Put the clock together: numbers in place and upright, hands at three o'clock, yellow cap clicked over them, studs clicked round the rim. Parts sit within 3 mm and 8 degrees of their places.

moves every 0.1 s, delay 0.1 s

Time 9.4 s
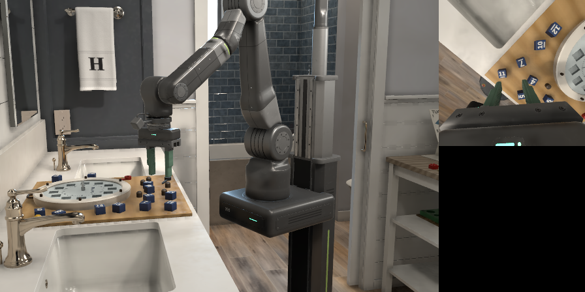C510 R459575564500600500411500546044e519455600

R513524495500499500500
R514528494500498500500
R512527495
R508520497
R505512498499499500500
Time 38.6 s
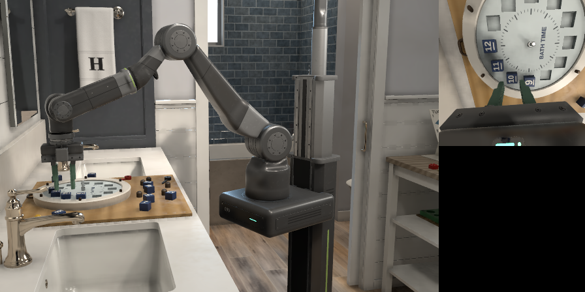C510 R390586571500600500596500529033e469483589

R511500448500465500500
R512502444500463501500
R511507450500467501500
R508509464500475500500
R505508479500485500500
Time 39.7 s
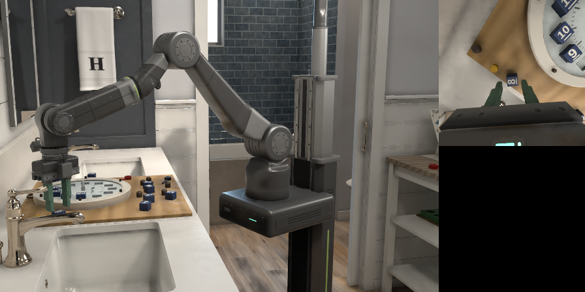C510 R395590541500600500555500584041e471489573

R500505502
R500509502500499500500
R500510502
R500507501500500500460
R501503501
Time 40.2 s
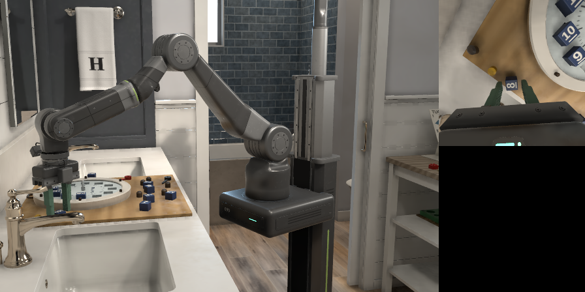C510 R395594542500600500554500584041e470490573

hold
hold
hold
R500500500
hold
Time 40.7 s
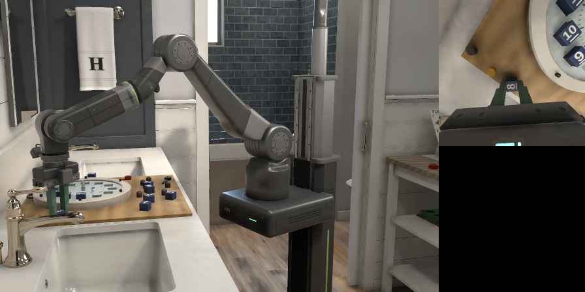C510 R395595542500600500554500584025e470491573

hold
hold
R501493501
R502485502500501500500
R505475509500505500500
R508470518500510500500
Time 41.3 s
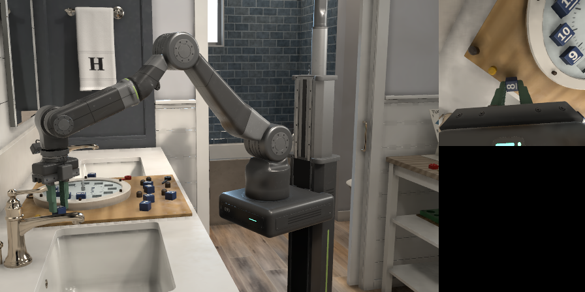C510 R395591543500600500556500583025e471489573

R513475531500518500500
R517486541500525500500
R520495549500530500500
R522499553500531500500
R521501549501529500500
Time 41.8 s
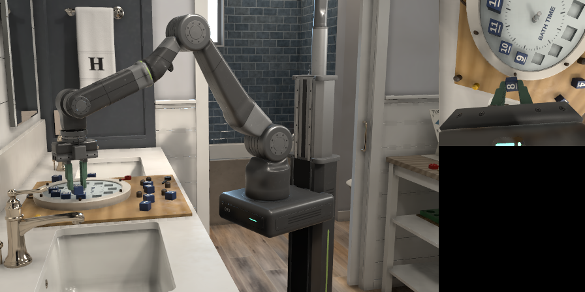C510 R405582566500600499588500548025e480474588

R518502540501524500500
R512506528501517500500
R508510517500510500500
R504509507500505500500
R502506503
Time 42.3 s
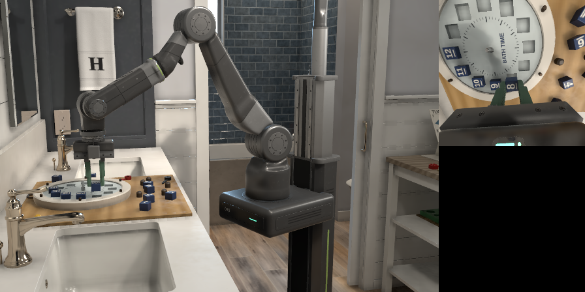C510 R410586579500600500598500521025e483471594

hold
R501500500
hold
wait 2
R501503499
R501507499
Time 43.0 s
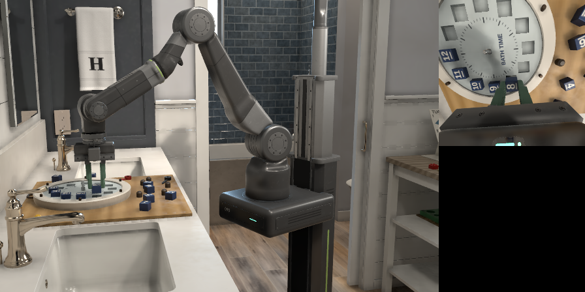C510 R410587579500600500598500521025e482471594

R501509500
R501508500
R501506500
R501503500
hold
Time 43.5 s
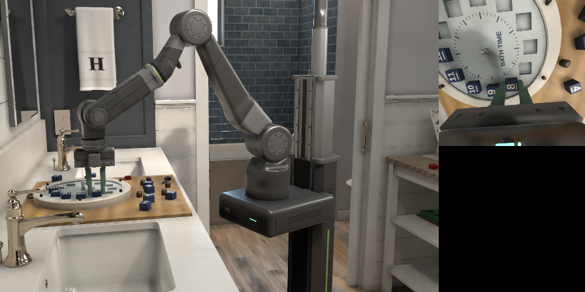C510 R410592579500600500598500521025e480473592

R501500501
hold
hold
R501499500500500500510
R501499500500500500508
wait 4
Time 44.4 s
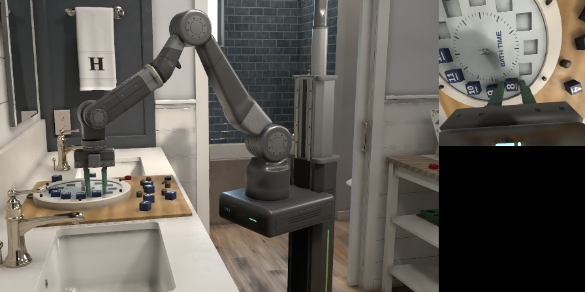C510 R410592579500600500598500521033e480473592

R501498500
R501493500
R502487500
R504485499
R508486497500502500508
R518492492500505500500
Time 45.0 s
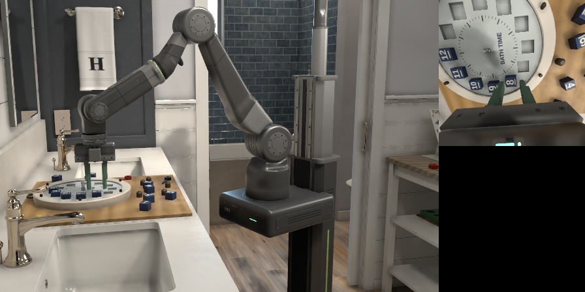C510 R411587579500600500598500521033e482471593

R528497488500508500500
R540499483500511500500
R548499479500514500500
R552501477500516500500
R550503478500515500500
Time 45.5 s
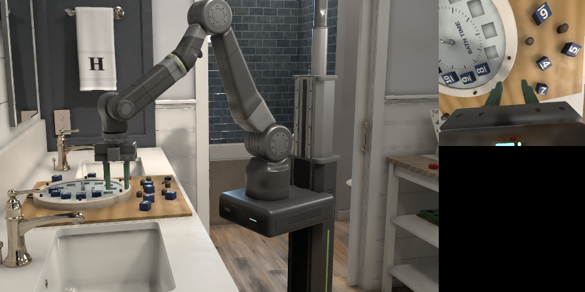C510 R433586569500600500600500498041e497464591

R543507481500513500500
R533509486500510500500
R521509491499506499500
R511506496499503499500
R505503499
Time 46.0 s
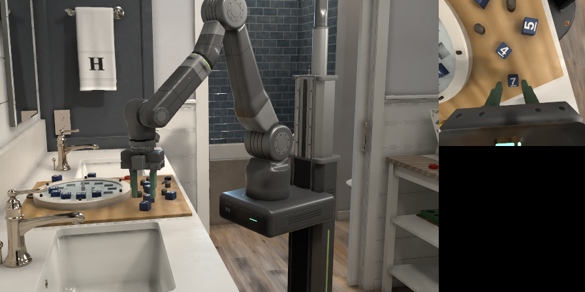C510 R448590562500600500598500482041e504462589

hold
hold
hold
R499504500500501500500
R499508500
R499509501
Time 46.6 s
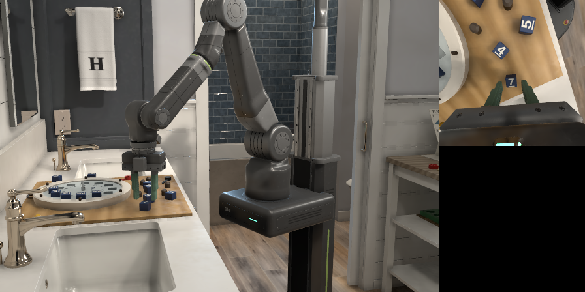C510 R448591561500600500598500481041e503463588

R500508501500501501460
R501505501
R501502501500500500500
hold
R501500500
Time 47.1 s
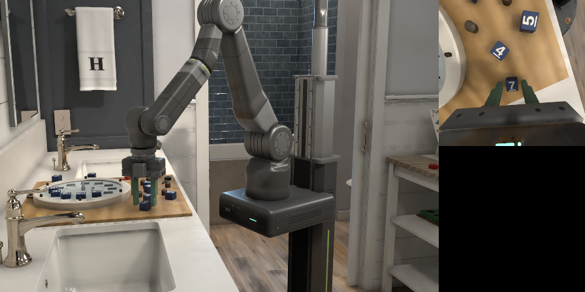C510 R448595562500600500598500480041e501464586

hold
hold
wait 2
R500493501500499500500
R499485502500497500500
R495475506500490500500
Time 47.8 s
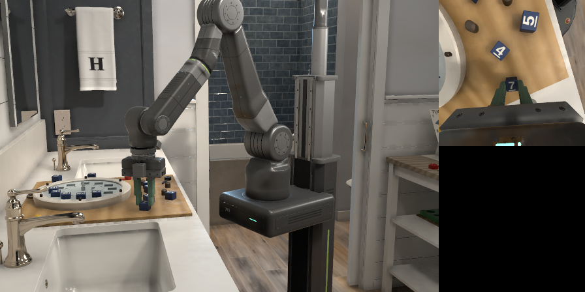C510 R448594561500600500598500481025e501464586

R490470510500480500500
R482476516500467500500
R476487521500456500500
R472495524500450500500
R471499525500449500500
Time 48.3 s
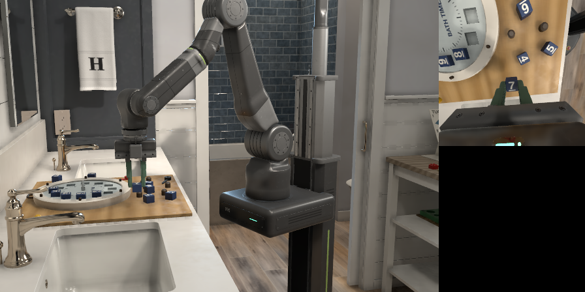C510 R440582568500600500596500528025e503461593

R472500525500448500500
R472500524500448501500
R472502524500448501500
R473505524501449500500
R477507521501457500500
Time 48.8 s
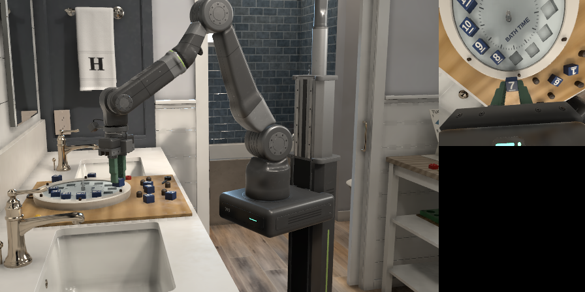C510 R425583581500600499532501595025e494464597

R483509516500466501500
R491507509500479501500
R497504504500491500500
R500502501500497500500
hold
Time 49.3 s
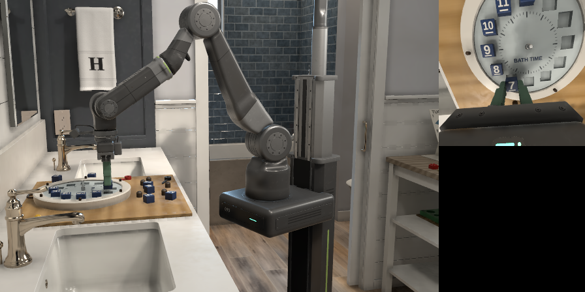C510 R416587589500600500479500598025e486468598

hold
R501499500
R501500500
R501503500
R501507500
R501508500
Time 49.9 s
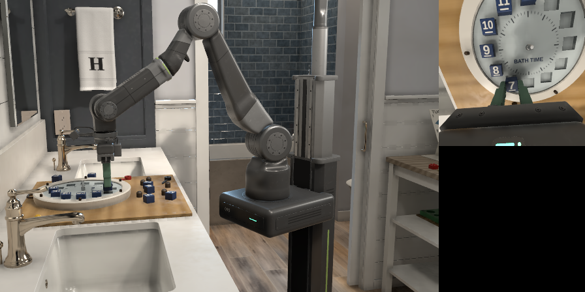C510 R416588589500600500479500598025e485468598

R502508500
R502506500
R501505500
hold
hold
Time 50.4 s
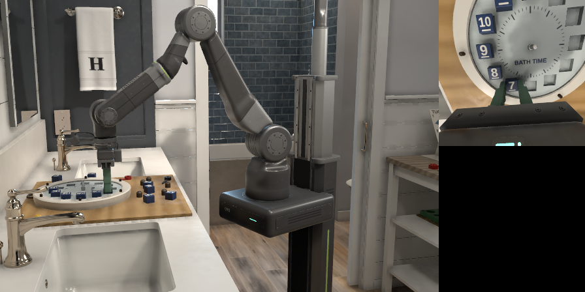C510 R416592588500600500479500598025e483470597

R501499500500500500510
R501499500500500500508
hold
hold
R501498500
R501493500
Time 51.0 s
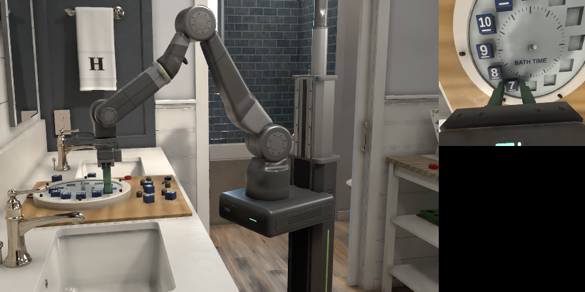C510 R416591588500600500479500598033e483470597

R502487500
R507484500500502501500
R515486500500505500508
R527492500500510500500
R538497500500515500500
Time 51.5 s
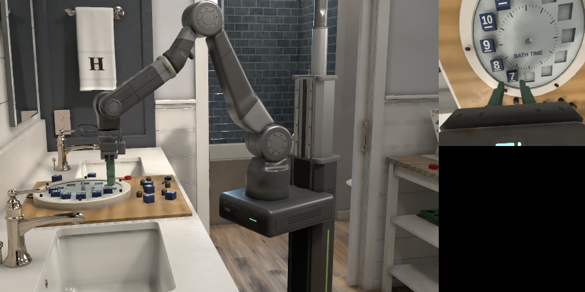C510 R422586588500600500487500599039e491465599

R550498500500519500500
R558499500500522500500
R560501500500523500500
R557503500500522500500
R549507500500518499500
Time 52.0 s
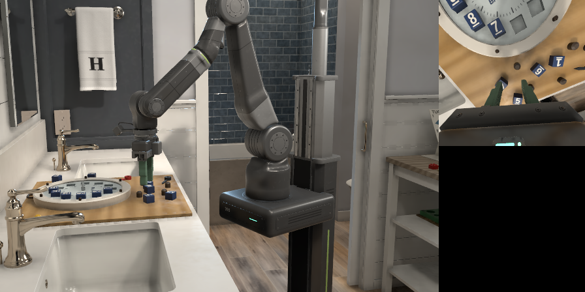C510 R451586588499600500526500597041e510457602

R538510500500514499500
R524510500500510500500
R513507500500505500500
R505503500
hold
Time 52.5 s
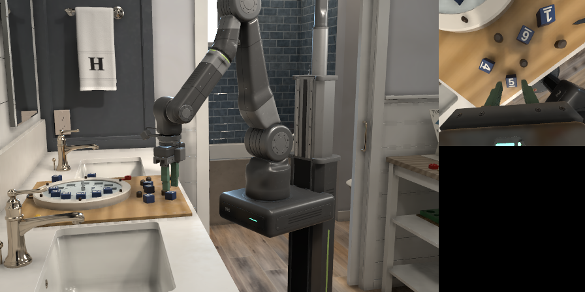C510 R463590588500600500541500591041e514456602

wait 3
R500500500
hold
R500500500
R500500500
hold
R500501500
R501504500
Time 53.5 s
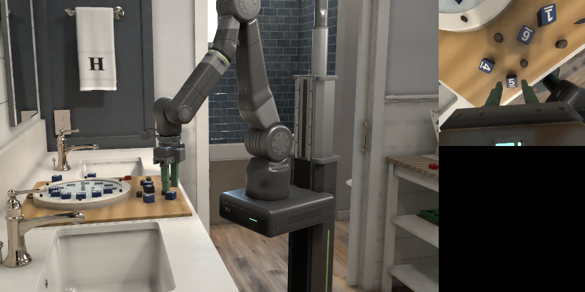C510 R463590588500600500541500591041e514456602

R501508499
R501509499
R501509500500500500460
R501506500
hold
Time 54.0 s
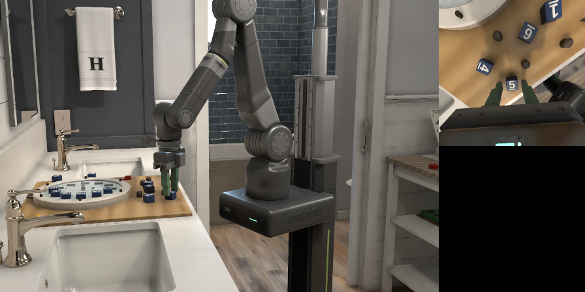C510 R463595587500600501541499591041e510457599

hold
hold
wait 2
R500493501
R498485501500499500500
R491477505499496500500
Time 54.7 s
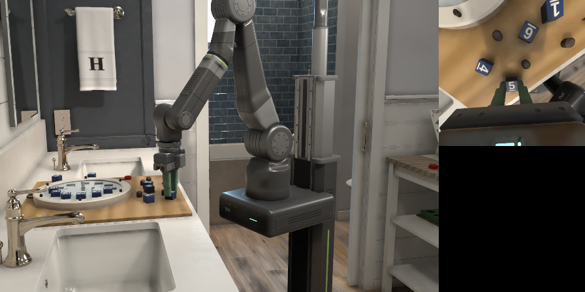C510 R463594587500600500541500591025e511457600

R481474509500493500500
R466480515500489500500
R454491519500484500500
R445498522500481500500
R442500524501480501500
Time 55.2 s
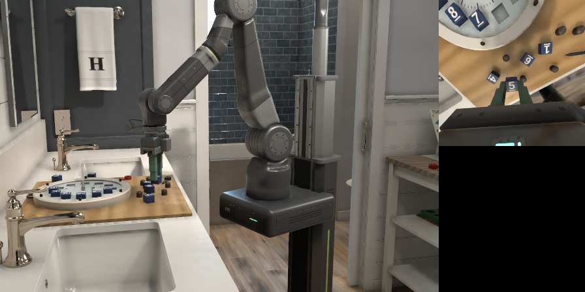C510 R446584595501600499521501598025e506458605

R441501525501479501500
R443502525501480501500
R451505521500483500500
R461507516500486500500
R476506510500491501500
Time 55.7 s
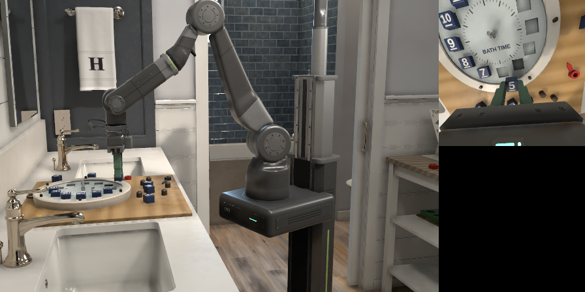C510 R419585606501600500488500599025e488465607

R488503505500495501500
R497501502
hold
hold
hold
